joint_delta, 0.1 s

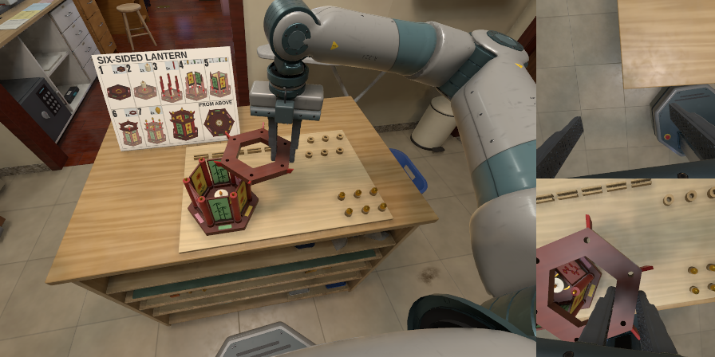R joints 91 37 -77 121 -83 102 -73, 497 -148 194, 0 -1 -100, -38 -93 1, 31. L joints -10 113 14 127 110 -80 40, 409 443 228, 0 0 -100, 0 -100 0, 128. Torso joints 659. Base. Head -14 50. Camera 129 -18 580, 62 -16 -77, -25 -97 0

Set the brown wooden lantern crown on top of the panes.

R495414484486484483639470 L495496496504491506503500 T507 B500500500
